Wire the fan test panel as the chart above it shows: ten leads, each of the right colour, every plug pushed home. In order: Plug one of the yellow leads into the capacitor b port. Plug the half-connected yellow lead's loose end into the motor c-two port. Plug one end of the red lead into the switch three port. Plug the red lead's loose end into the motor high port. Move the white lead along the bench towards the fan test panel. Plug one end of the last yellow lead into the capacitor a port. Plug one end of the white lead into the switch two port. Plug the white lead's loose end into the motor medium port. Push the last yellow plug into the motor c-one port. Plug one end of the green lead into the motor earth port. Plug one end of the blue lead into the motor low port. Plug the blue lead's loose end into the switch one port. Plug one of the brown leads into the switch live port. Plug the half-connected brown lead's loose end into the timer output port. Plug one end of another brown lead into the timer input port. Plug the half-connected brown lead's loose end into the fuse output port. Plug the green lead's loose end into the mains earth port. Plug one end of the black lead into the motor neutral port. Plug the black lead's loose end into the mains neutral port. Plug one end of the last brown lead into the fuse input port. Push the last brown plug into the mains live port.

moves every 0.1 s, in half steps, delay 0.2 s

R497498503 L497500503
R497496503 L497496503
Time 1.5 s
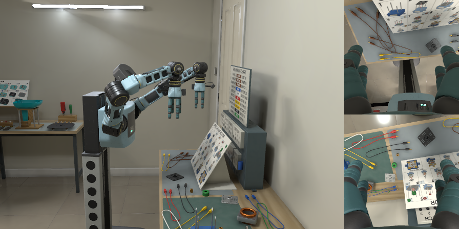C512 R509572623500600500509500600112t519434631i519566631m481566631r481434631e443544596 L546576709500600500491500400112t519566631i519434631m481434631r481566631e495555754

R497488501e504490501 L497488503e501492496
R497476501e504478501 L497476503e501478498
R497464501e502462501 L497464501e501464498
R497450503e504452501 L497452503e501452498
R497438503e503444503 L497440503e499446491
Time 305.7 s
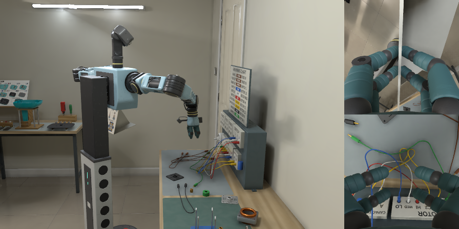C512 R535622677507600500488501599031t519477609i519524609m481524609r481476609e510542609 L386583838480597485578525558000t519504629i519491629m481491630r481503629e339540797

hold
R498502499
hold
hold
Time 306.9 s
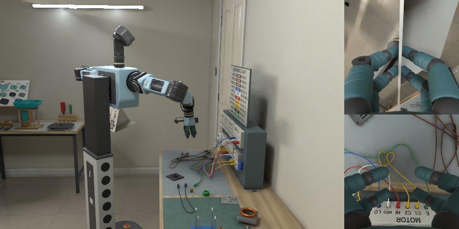C512 R533624701508600501487500599031t519477609i519524609m481524609r481476609e512545634 L386583857480597485577525558000t519504629i519491629m481491630r481503629e339540820

B534543502
B528535502
B520525501
B510513501
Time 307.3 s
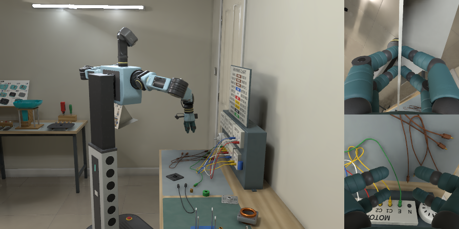C512 R534624727508600501486500599031t519477609i519524609m481524609r481476609e513544657 L386583882480597484577525559000t519504629i519491629m481491630r481503629e339540842

hold
hold
hold
hold
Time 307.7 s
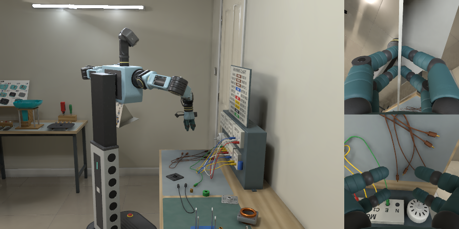C512 R534624733508600501486500599031t519477609i519524609m481524609r481476609e513544661 L385583888480597484577525559000t519504629i519491629m481491630r481503629e338540846

hold
hold
hold
hold
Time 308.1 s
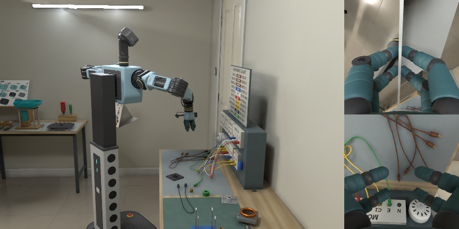C512 R534625733508600501486500599031t519477609i519524609m481524609r481476609e513545661 L385583887480597484577525559000t519504629i519491629m481491630r481503629e339540846

hold
hold
hold
hold
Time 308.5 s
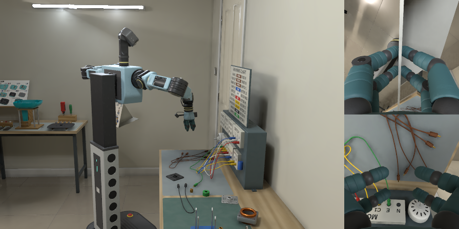C512 R534624732508600501486500599031t519477609i519524609m481524609r481476609e513545661 L385583887480597485577525559000t519504629i519491629m481491630r481503629e339540846

hold
R501514496
R504532495
R512562496
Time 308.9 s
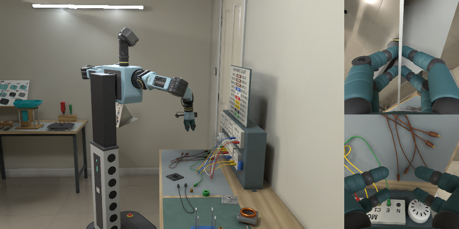C512 R534625733508600501486500599031t519477609i519524609m481524609r481476609e513545662 L385583887480597484577525559000t519504629i519491629m481491630r481503629e339540846

R520588497
R541610498501502498500
R565620498
R592618500
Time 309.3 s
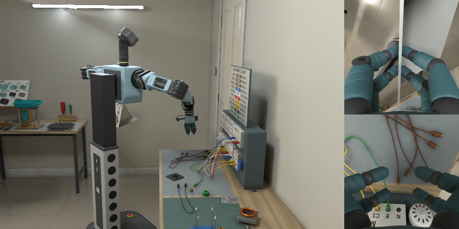C512 R537635732507600501486500599031t519477609i519524609m481524609r481476609e514552664 L385583887480597484577525559000t519504629i519491629m481491630r481503629e339540846

R612608503
R616594503501500498500
R612580503
R591564502 Lt499482490i501533474m501538468r501466473
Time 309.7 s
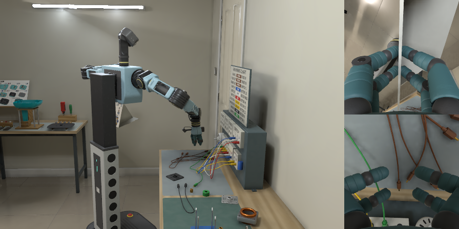C512 R551653733507600501487500599031t519477609i519524609m481524609r481476609e516567672 L385583887480597485577525559000t519504629i519491629m481491630r481503629e339540846

R568548502
R540530500
R520514499
hold
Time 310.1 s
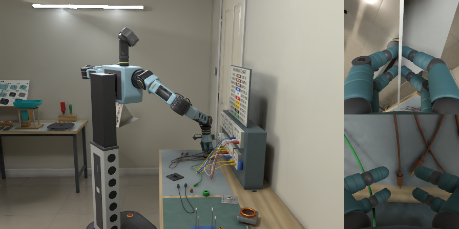C512 R565663734507600501487500599031t519477609i519524609m481524609r481476609e517574681 L385583887480597485577525559000t518504629i519491629m481491630r481503629e339540846

hold
Rr500501500
hold
hold
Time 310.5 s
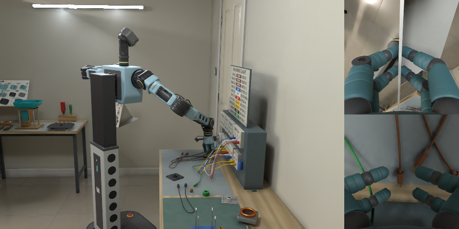C512 R567664734508600501487500599031t519477609i519524609m481524609r481476609e517575682 L385583887480597484577525559000t518504629i519491629m481491630r481503629e339540846

hold
R501500498
hold
R503500499
hold
Rr500499501
hold
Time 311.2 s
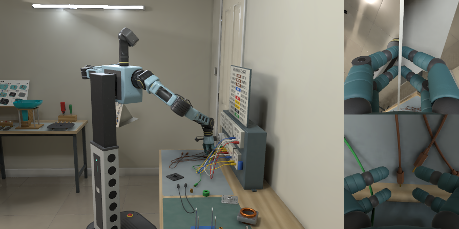C512 R567665734508600501487500599031t519477609i519524609m481524609r481477609e517575682 L385583887480597484577525559000t518504629i519491629m481491630r481503629e339540846

hold
R498514495t500505500i500495500m500495500r500505500
R494528493
R494544493t500505500i500495500m500495500r500506500
R495550492t500505500i500495500m500495500r500505500
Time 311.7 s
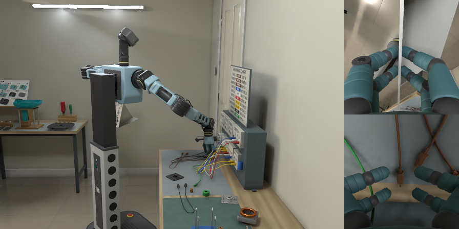C512 R567666734508600501487500599025t519480609i519521609m481521609r481479609e517576683 L385583887480597484577525559000t518504629i519492629m481491630r481503629e339540846

R496546494t500501499i500498499m500498499r500502499
R498534495t500504498i500494497m500494497r500505497
R498520499t500501499i500498499m500498499r500502499
Rt500503499i500495498m500495498r500505498
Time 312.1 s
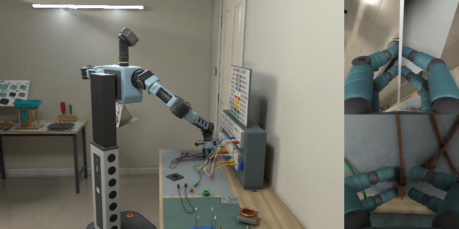C512 R566673733508600501487500599017t519484608i519517609m481516609r481484609e516579686 L385583887480597484577525559000t518504629i519491629m481491630r481503629e339540846

Rt500504501i500496501m500496501r500504501
hold
Rt500504502i500497502m500497502r500503502
Rt500504501i500496501m500501501r500499501
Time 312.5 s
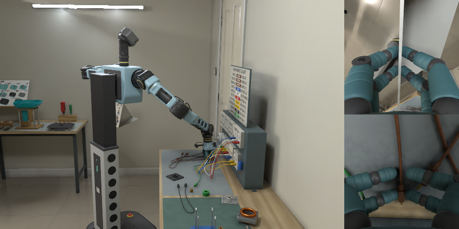C512 R566675733508600501487500599008t519488608i519512608m481512608r481488608e516579686 L385583887480597484577525559000t518504629i519492629m481491630r481503629e339540846

Rt500505500i500495500
Rt500505500i500495500
Rt500505500i500495500
Rt500505500i500495500
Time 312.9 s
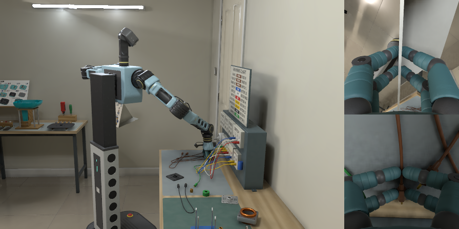C512 R566674733508600501487500599000t519493609i519508609m481512609r481487609e516579686 L385583887480597484577525559000t518504629i519491629m481491630r481503629e339540846

Rt500506500i500494500
Rt500503497i500496497m500496498r500504498
Rt500505495i500491493m500492495r500508495
Rt500508493i500488490m500489493r500511493
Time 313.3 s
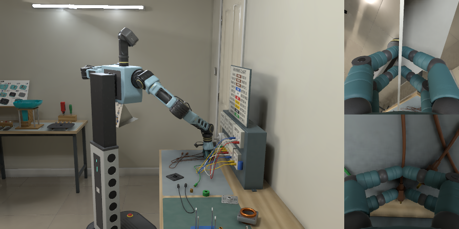C512 R566674733508600501487500599000t519495611i519508611m481512609r481488609e516579686 L385583887480597484577525559000t518504629i519491629m481491630r481503629e339540846

Rt500507494i500490492m500492495r500508495
Ri500489492r500508495
Rm500492495r500509495 Lt501482489
hold
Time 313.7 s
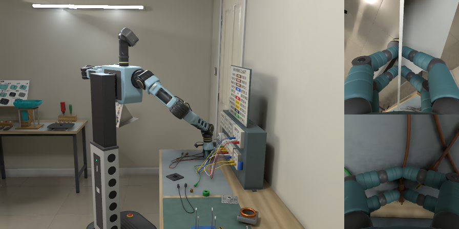C512 R566674733508600501487500599000t519495610i519507610m481509608r481490608e516579686 L385583887480597484577525559000t518504629i519491629m481491630r481503629e339540846

Rr500509494
hold
R499494497
R499480497
R496452499
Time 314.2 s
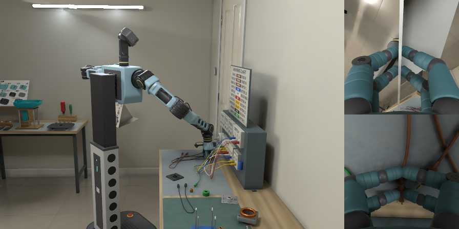C512 R566674733508600501487500599000t519495610i519507610m481510608r481490608e516579686 L385583887480597484577525559000t519504629i519491629m481491630r481503629e339540846

R490418498
R472388496
R445366494
R420358485
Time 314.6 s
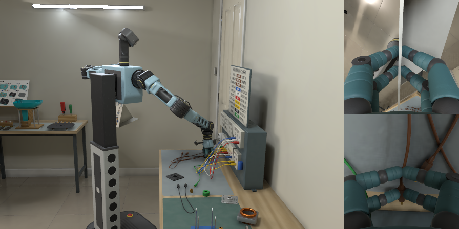C512 R566666733508600501487500599000t519495610i519507610m481509608r481490608e517574680 L385583887480597484577525559000t519504629i519491629m481491630r481503629e339540846

R403356474
R404366447499502504500
R419378412
R441396378500504506500
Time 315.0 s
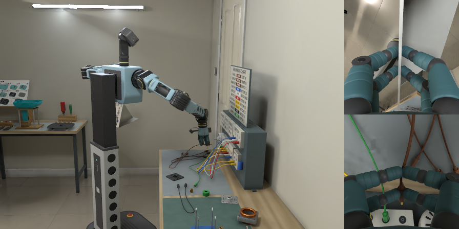C512 R554644731510600501487500599000t519495609i519507610m481509608r481490608e515557666 L385583887480597484577525559000t519504629i519491629m481491630r481503629e339540846

R465410353500504506500e435308450
R483424338500506506500
R500434329t500507495
R512442325500508504500
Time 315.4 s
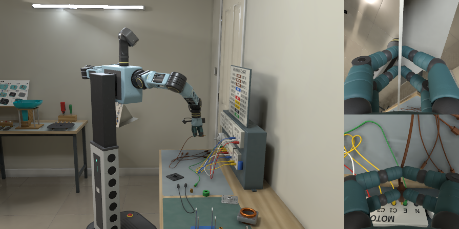C512 R545628713508600501489500599000t519495609i519507610m481509608r481490608e506527657 L385583887480597484577525559000t519504629i519491629m481491630r481503629e339540846

R525448324m500492494
R548456336499508502500
R580468359499506502500e483510487
R611484396
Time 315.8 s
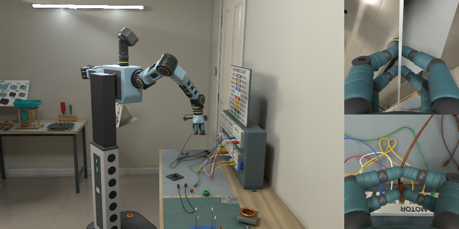C512 R547619686506600501492500600000t519495609i519507610m481509608r481490608e495512655 L385583887480597484577525559000t519504629i519491629m481491630r481503629e339540846

R633500441
R632510477
R612510497
R578506503
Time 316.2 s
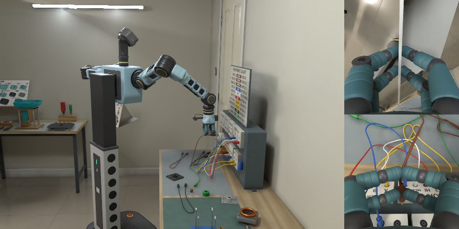C512 R564616670505600501494499600000t519495609i519507610m481509608r481490608e501522655 L385583887480597485577525559000t519504629i519491629m481491630r481503629e339540846

R542502503
hold
hold
hold
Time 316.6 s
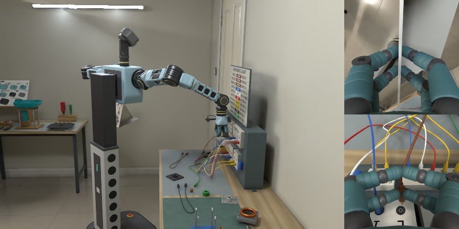C512 R577617670504600501494499600000t519495609i519507610m481509608r481490608e506529656 L386583887480597484577525559000t519504629i519491629m481491630r481503629e339540846

hold
hold
hold
hold
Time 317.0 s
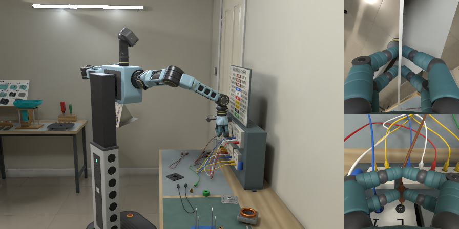C512 R577617670505600500494500600000t519495609i519507610m481509608r481490608e506530656 L385583887480597485577525559000t519504629i519491629m481491630r481503629e339540846

hold
R501498496501504498500
R506498496501506498500
R510498495
R513500499
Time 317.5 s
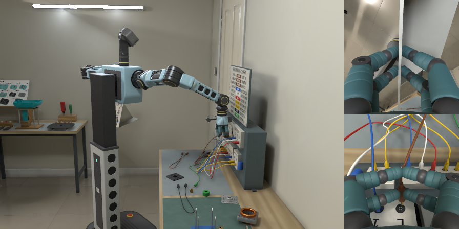C512 R577617670506600500496500600000t519495609i519507610m481509608r481490608e506530656 L385583887480597485577525559000t519504629i519491629m481491630r481503629e339540846

R515500499
R515500501
R513498499
R513500499
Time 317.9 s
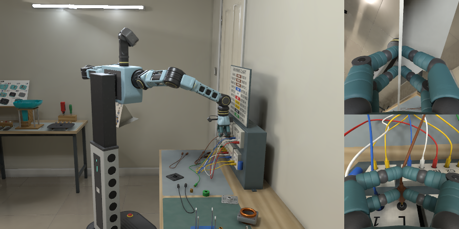C512 R580617670506600500497500600000t519495609i519507610m481509608r481490608e508532657 L385583887480597485577525559000t519504629i519491629m481491630r481503629e339540846

R513500499
R515498499
R517500500
R517500500
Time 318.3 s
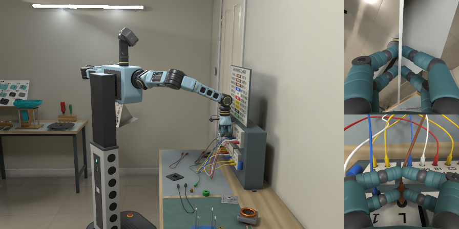C512 R582617670506600500497500600000t519495609i519507610m481509608r481490608e509534658 L385583887480597485577525559000t519504629i519491629m481491630r481503629e339540846

R519500501
R520500499
R519500501501500498500
hold
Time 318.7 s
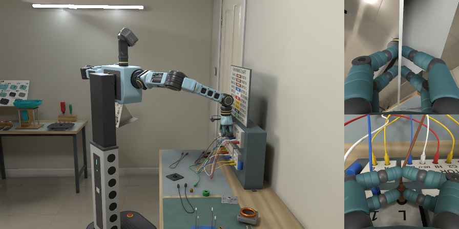C512 R583617670506600500497500600000t519495609i519507610m481509608r481490608e510536658 L385583887480597485577525559000t519504629i519491629m481491630r481503629e339540846

R511500500
hold
hold
R503500499t500506495i500490492r500507494
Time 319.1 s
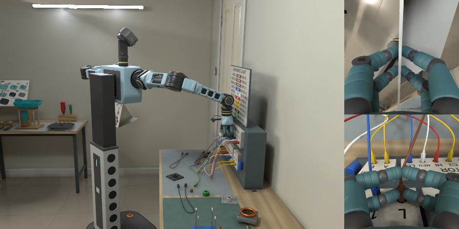C512 R584617670506600501497500600000t519495609i519507610m481509608r481490608e510537659 L385583887480597485577525559000t519504629i519491629m481491630r481503629e339540846

R494500498t500500497i500497495m500497497r500503497
Rt500492500i500505499m500504500r500496500
R494498500t500489500i500509500m500507501r500494501
R494484500t500490500i500509500m500507501r500494501
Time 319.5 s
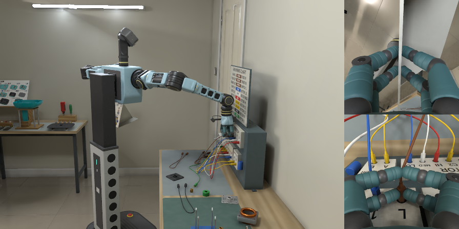C512 R584617670507600500497500600000t519493608i519508609m481510608r481489608e509535658 L385583887480597485577525559000t519504629i519491629m481491630r481503629e339540846

R486468497t500495500r500495501
R457454495i500502500m500502500r500498500
R419452493t500494500i500506500m500506500r500494500
R378462495t500493500i500507500m500507500r500493500e420396474
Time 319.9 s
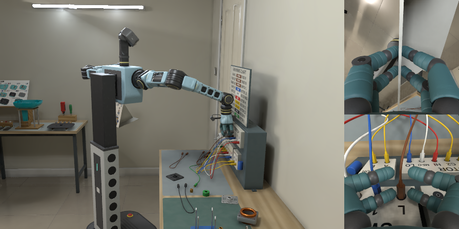C512 R582613670507600500497500600017t519484609i519516609m481516609r481483609e508531657 L386583887480597485577525559000t519504629i519491629m481491630r481503629e339540846

R350478502499498502500i500507500e407392480
R343502527501492503500
R352526558501484503500
R380546592503474503500m500501500
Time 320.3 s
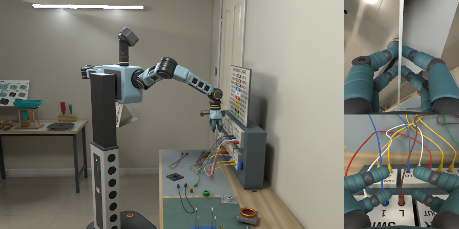C512 R562609671508600499495501600030t519477609i519523609m481523609r481477609e495515654 L385583887480597485577525559000t519504629i519491629m481491630r481503629e339540846

R408560615503468503500
R435568629503464503500e544530508
R454572636502462501500e563560509
R467574641502462501500e571588505
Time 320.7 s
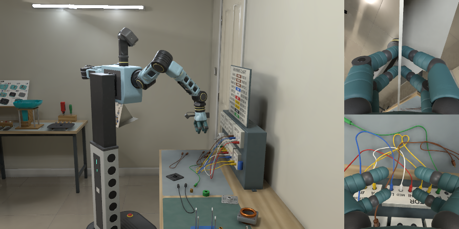C512 R546617687507600501480501598031t519477609i519524609m481524609r481476609e494511655 L385583887480597485577525559000t519504629i519491629m481491630r481503629e339540846

R475576642503462499500
R481576642503462499500
R488580641503462497500
R495584639503464497500
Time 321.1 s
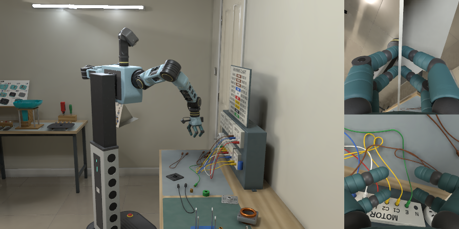C512 R541629709506600502460500591031t519477609i519524609m481524609r481476609e506528657 L385583887480597485577525559000t519504629i519491629m481491630r481503629e339540846

R504588634503466499500
R524598620501470498500
R544606600501474498500
R569610568
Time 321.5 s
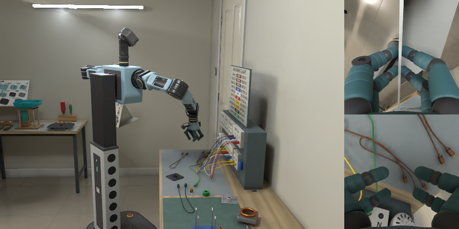C512 R542643731505600504443500582031t519477609i519524609m481524609r481476609e514554665 L385583887480597485577525559000t519504629i519491629m481491630r481503629e339540846

R582604537501490498500
R578584514
R565562503
R542536496
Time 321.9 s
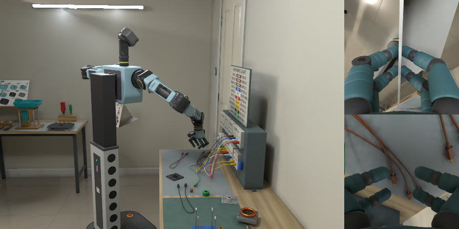C512 R553660740505600505437499578031t519477609i519524609m481524609r481476609e517572677 L385583887480597485577525559000t519504629i519491629m481491630r481503629e339540846

R524518494501500496500
hold
hold
hold
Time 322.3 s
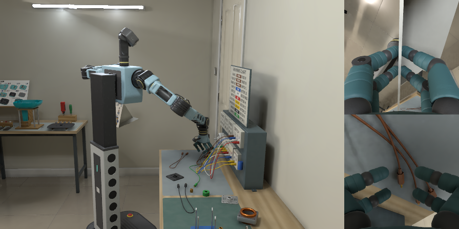C512 R558664740506600505437499577031t519477609i519524609m481524609r481476609e517575681 L385583887480597484577525559000t519504629i519491629m481491630r481503629e339540846

hold
hold
Rt500506500i500494500m500494500r500506500
R499502497t500504500i500496500m500497500r500503500
R499512497500496500500t500503499i500495498m500495498r500505498
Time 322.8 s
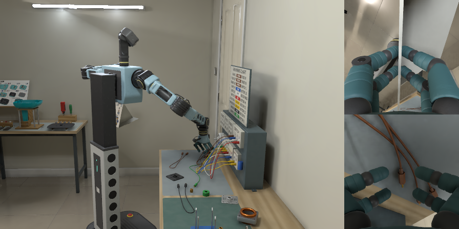C512 R559665740506600505437500577029t519478609i519523609m481523609r481477609e517575681 L385583887480597484577525559000t519504629i519491629m481491630r481503629e339540846

R499524497500492500500t500505500i500495500m500495500r500505500
R500536496500490500500
R500540496500490500500t500504501i500496501m500496501r500504501
R500538496t500504500i500496500m500495500r500505500
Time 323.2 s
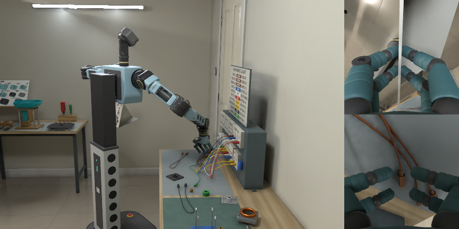C512 R559668740506600505434500575017t519484609i519517609m481517609r481483609e517576682 L385583887480597484577525559000t519504629i519491629m481491630r481503629e339540846

R500532496t500502499i500498499m500497499r500503499
R502520494t500504497i500494496m500494496r500506496
R506510489t500501499i500498499m500498499r500501499
R509502488t500503499i500496498m500496498r500504498
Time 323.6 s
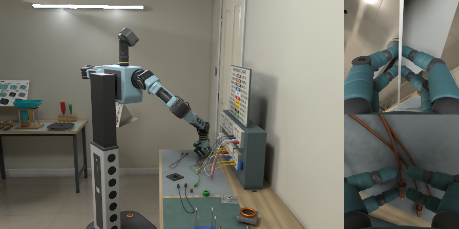C512 R559673740505600505432500573010t519488608i519513608m481513608r481488608e516578685 L385583887480597484577525559000t519504629i519491629m481491630r481503629e339540846

R511500487t500500501i500500501m500500501r500500501
Rt500501500i500498500m500498500r500502500
R505500493t500498501i500501502m500502502r500498502
Rt500499501i500501502m500502502r500498502
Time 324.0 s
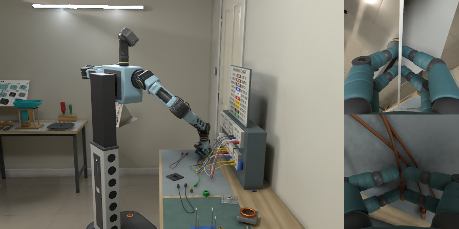C512 R560674738506600505432500573006t519489608i519511607m481510607r481490607e516578685 L385583887480597484577525559000t519504629i519491629m481491630r481503629e339540846

Rm500503503
hold
Rt500500501m500502502
Rt500497500i500504500m500504500r500497500
Rt500497500m500503499
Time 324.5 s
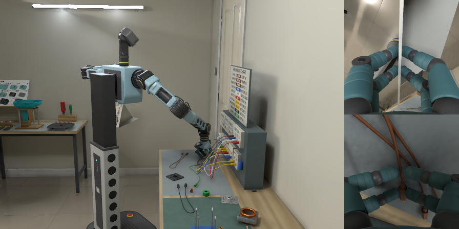C512 R561674738506600505432500573007t519488609i519512609m481513610r481488609e516578684 L385583887480597484577525559000t519504629i519491629m481491630r481503629e339540846

R499500497t500497500i500503500m500502499r500497500
R499502497
R499504497
R499506497
R499506497
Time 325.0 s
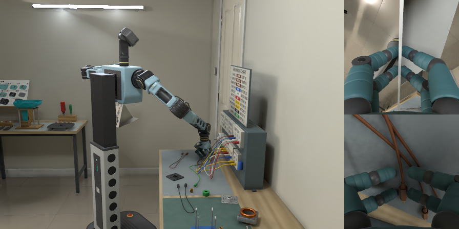C512 R561674738506600505432500573014t519485609i519515609m481515609r481485609e516578685 L385583887480597484577525559000t519504629i519491629m481491630r481503629e339540846

hold
Rt500505500i500496501m500495500r500505500
hold
Rt500505500m500495500r500505500 Lt499482490
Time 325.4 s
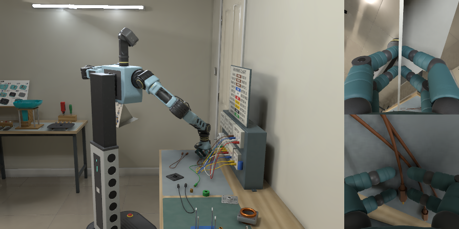C512 R560674738506600505432500573013t519485609i519514608m481515609r481485609e516579685 L385583887480597484577525559000t519504629i519491629m481491630r481503629e339540846

Rt500505500i500503501m500495500r500505500
Rt500505500m500500499r500500499
Rt500505500m500501500r500499500
Rt500505500
